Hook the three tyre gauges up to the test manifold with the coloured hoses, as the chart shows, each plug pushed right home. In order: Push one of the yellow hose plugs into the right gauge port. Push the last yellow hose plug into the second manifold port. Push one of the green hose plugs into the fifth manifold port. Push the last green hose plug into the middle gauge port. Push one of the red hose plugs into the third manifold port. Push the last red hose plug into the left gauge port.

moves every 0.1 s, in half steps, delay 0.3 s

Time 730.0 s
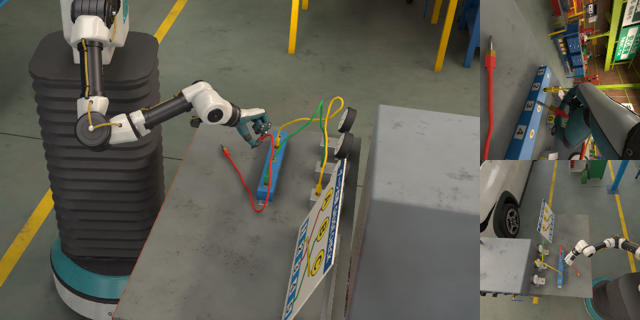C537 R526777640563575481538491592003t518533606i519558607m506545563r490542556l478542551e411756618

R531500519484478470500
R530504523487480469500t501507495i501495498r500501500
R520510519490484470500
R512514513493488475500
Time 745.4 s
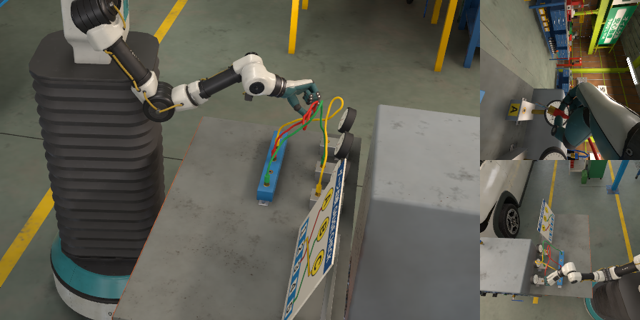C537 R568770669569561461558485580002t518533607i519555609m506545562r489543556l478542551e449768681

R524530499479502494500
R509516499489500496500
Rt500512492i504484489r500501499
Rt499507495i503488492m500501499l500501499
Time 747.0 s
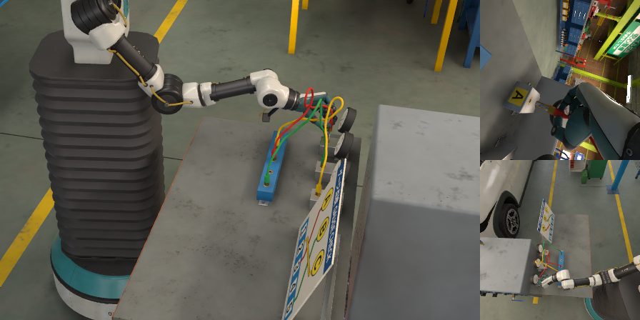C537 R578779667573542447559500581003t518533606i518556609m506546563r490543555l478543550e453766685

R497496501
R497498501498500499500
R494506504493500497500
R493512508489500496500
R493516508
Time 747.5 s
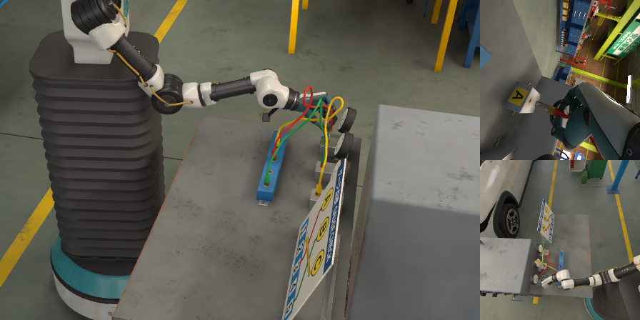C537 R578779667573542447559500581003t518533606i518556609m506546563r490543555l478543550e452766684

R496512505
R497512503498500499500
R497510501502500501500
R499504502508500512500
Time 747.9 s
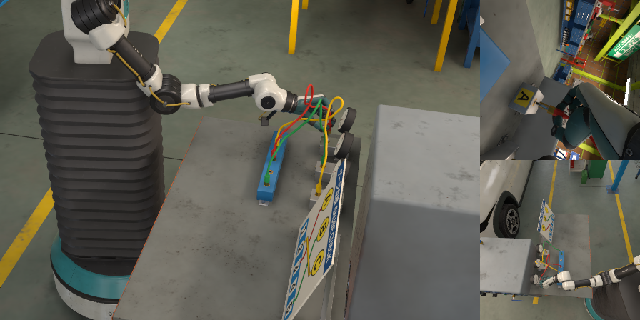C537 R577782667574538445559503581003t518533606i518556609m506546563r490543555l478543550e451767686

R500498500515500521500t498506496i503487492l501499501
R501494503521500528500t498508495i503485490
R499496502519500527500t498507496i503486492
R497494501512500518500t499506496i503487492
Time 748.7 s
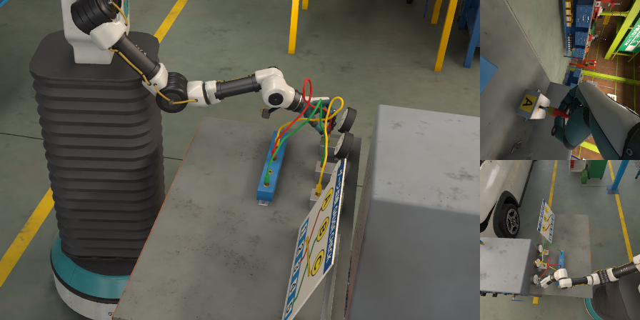C537 R577784667565558451558503581003t518533607i518556609m506546563r490544556l478542551e456763683

Rt500516490i505479483
R497498503499500497500t502519489i505478485
R496500505494500493500
R496504505495500496500
R497508503502500505500
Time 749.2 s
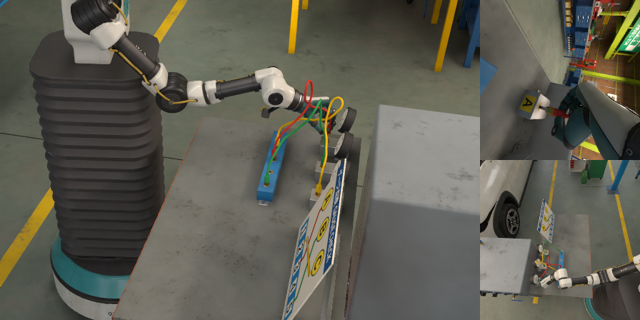C537 R577784668565558451558502581003t518533607i518556609m506546563r490544556l478542551e456763683

R497512501511500515500
R497514501515500521500
R495516502514500519500
R495514502
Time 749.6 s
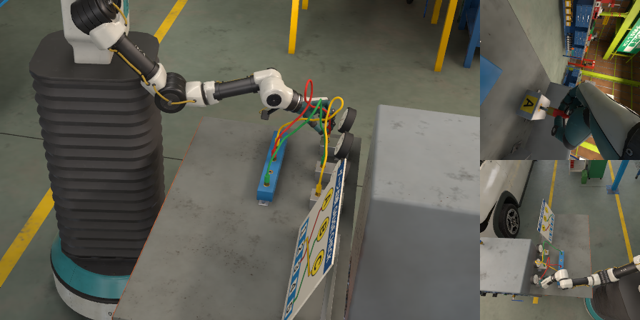C537 R577785668566557451559502581003t518533607i518556610m506546563r490544556l478542551e456763683

R493520501
R493522501
R493528501
R493532501
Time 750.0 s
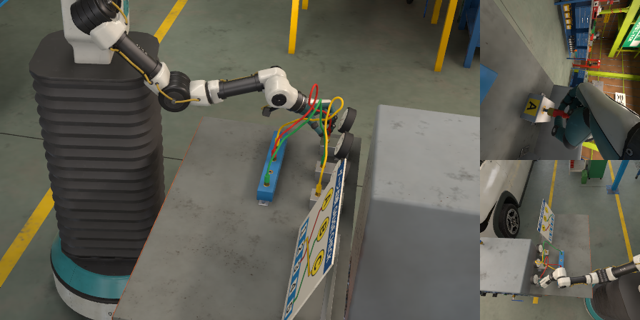C537 R577787668560566455558501581003t517533607i518556610m506546563r490544556l478542551e458761681

R493530501500500504500
R493526501
R492522503
hold
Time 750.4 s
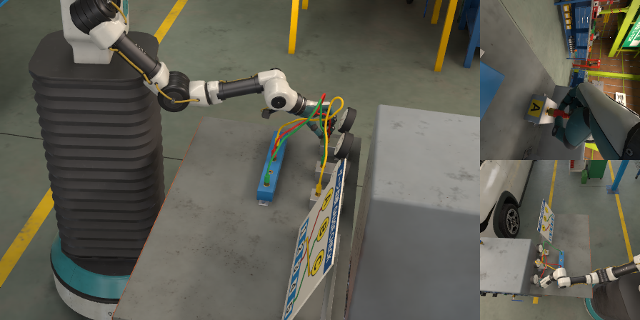C537 R577790668560566456558501581003t517533607i518556610m506546563r490544556l478542551e458762681

hold
R493522501
hold
R493520501
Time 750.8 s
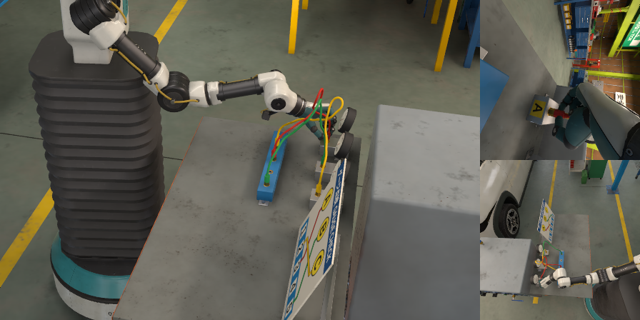C537 R577790668560566455559501581003t517533607i518556610m506546563r490544555l478542551e458762681

R495508502
R497494503500500500500t503519488i505479484
R499490504t503515491i504483488m500499502r500499502l500500501
Rt501505497i501496494m500498507r500498506l501498505
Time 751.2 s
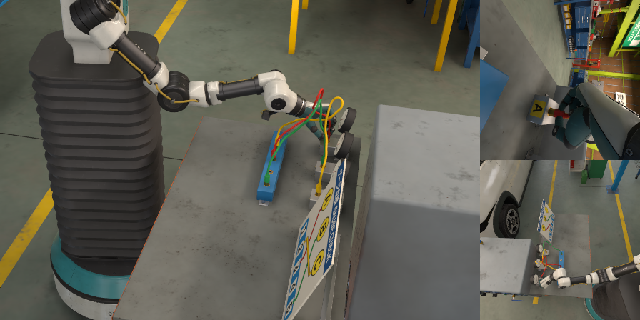C537 R577790668560566456559501581003t517533607i518556610m506546563r490544555l478542551e458762681

R497490503t500497499i499507497m500499507
Rt500495500i499509498m500499508r500498508l501498507
Rt500495501i499509499r500499507
Rt500497500i500505500r500499507
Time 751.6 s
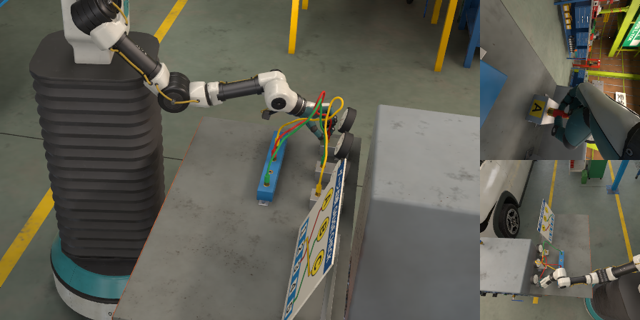C537 R577790668560566455559501581003t518533607i518558608m506544568r490542560l479540555e458762681

Rt500500499i500501500m500500502
Rt499497499i499502500
R494490504503498503500
R486480509508496507500t499495500i499505500r500501502
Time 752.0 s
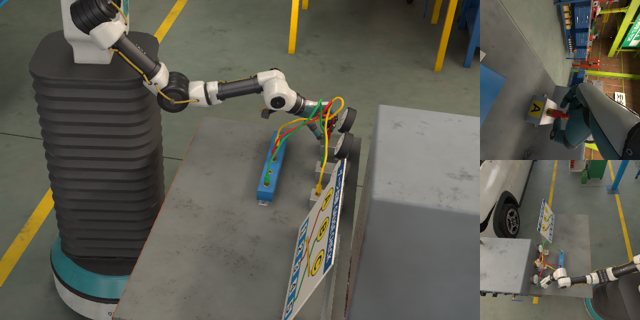C537 R577789668561566456559501581012t518528607i518566607m506543573r490540567l479539559e458762682

R471460514513490512500t498488504i498515506
R455444516520486515500t499485512i498518516r500501501
R433432512525482519500t499484515i499513514r500500499
R414432504526480521500r500500498
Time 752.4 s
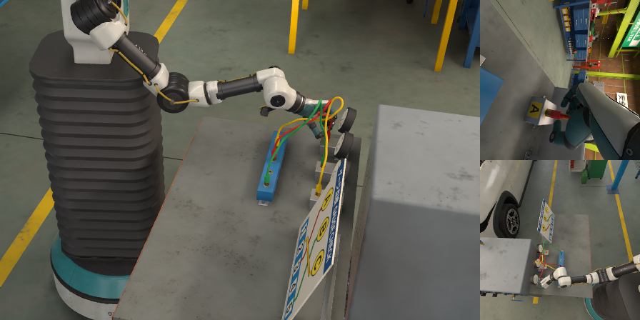C537 R574786670559570460556499583021t516522607i516573609m506543574r490540568l479539559e457763681

R398440491523480522500t500495505i500503502
R389454481520482521500r500500498
R381470474515486517500r500500499
R377482472510488513500t500498501
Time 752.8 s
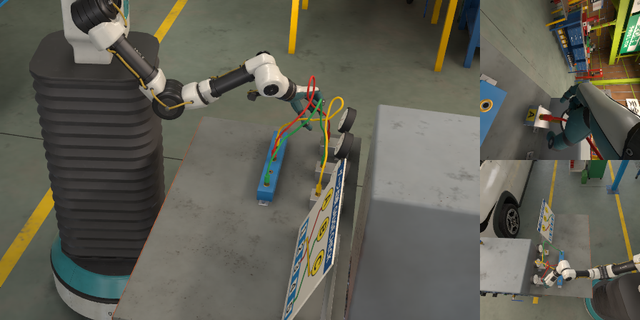C537 R559775671554582479546492588044t515506622i515587623m506543574r490540567l479539559e453765672

R376494476504492510500
R376498481499494508500
R373496484494496504500t501496500
R376494487491498501500
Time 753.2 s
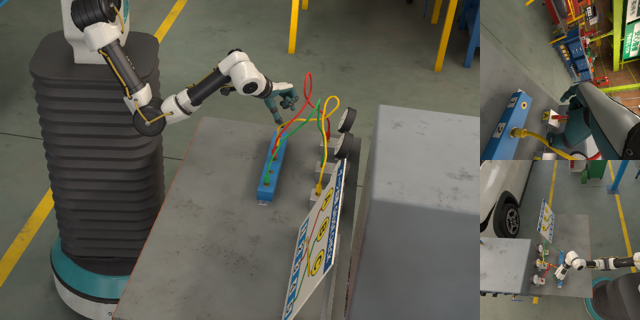C537 R537771666548587489540489591044t515508623i515589624m506543574r490540566l479539559e439770654

R393492494489500500500
R415490498489502500500
R452490502492502499500
R480496503
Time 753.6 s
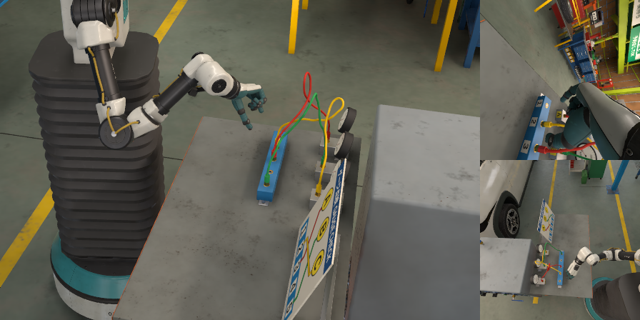C537 R513771663547587485539495592047t516504623i515589624m506543574r490540566l479539559e417769636

hold
R501498503
hold
hold
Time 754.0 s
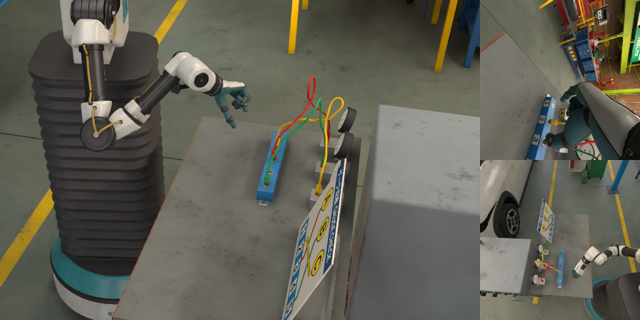C537 R507770662548586481540498592048t516504623i515589624m506543574r490540566l479539559e411767632

hold
hold
hold
hold
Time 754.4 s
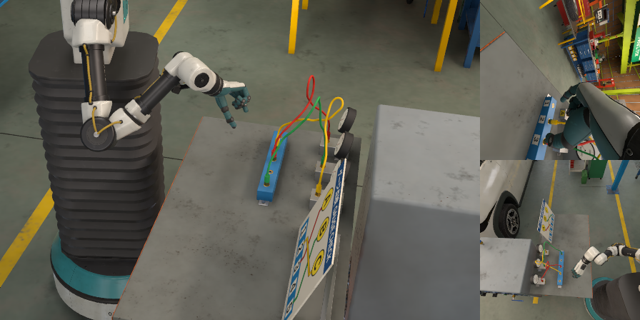C537 R507770662547586482540498592048t516504623i515589624m506543574r490540566l479539559e411767632

hold
hold
hold
hold
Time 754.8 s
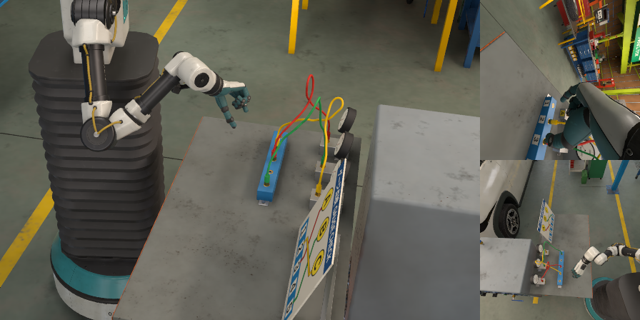C537 R507770662547586482540498592048t516504623i515589624m506543574r490540566l479539559e411767632

hold
hold
hold
hold
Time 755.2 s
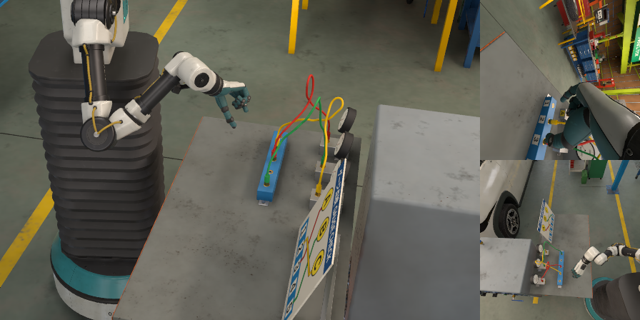C537 R507770662547586482540498592048t516504623i515589624m506543574r490540566l479539559e411767632

done
